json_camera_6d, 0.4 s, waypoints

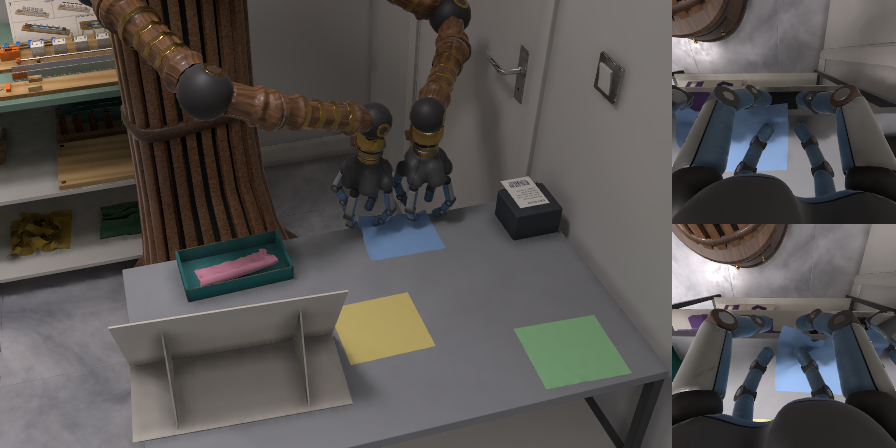R 63 -25 2059, -8 72 69, 87 39 -31, 55, tips 0 -37 179, 37 0 178, 0 37 179, -37 0 179. L 214 -45 2095, 3 71 71, 49 -63 61, 54, tips 0 37 179, 38 0 179, 0 -37 178, -37 0 179. Base. Camera 1296, -1 -78 -62
{"right": {"position": [0.063, -0.025, 2.059], "rotation": [0.494, -0.573, 0.654, 0.866, 0.390, -0.313], "gripper": 0.055, "thumb": [0.000, -0.037, 0.179], "index": [0.037, 0.000, 0.178], "middle": [0.000, 0.037, 0.179], "ring": [-0.037, 0.000, 0.179]}, "left": {"position": [0.214, -0.045, 2.095], "rotation": [-0.874, -0.327, 0.359, 0.485, -0.626, 0.610], "gripper": 0.054, "thumb": [0.000, 0.037, 0.179], "index": [0.038, 0.000, 0.179], "middle": [0.000, -0.037, 0.178], "ring": [-0.037, 0.000, 0.179]}, "base": [0.000, 0.000, 0.000]}

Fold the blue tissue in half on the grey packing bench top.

{"right": {"position": [0.063, -0.023, 2.062], "rotation": [0.494, -0.547, 0.676, 0.868, 0.355, -0.347], "gripper": 0.055, "thumb": [0.000, -0.037, 0.179], "index": [0.037, 0.000, 0.178], "middle": [0.000, 0.037, 0.179], "ring": [-0.038, 0.000, 0.178]}, "left": {"position": [0.214, -0.045, 2.098], "rotation": [-0.874, -0.302, 0.382, 0.485, -0.594, 0.642], "gripper": 0.055, "thumb": [0.000, 0.037, 0.179], "index": [0.038, -0.001, 0.179], "middle": [0.000, -0.038, 0.179], "ring": [-0.037, 0.000, 0.179]}, "base": [0.000, 0.000, 0.000]}
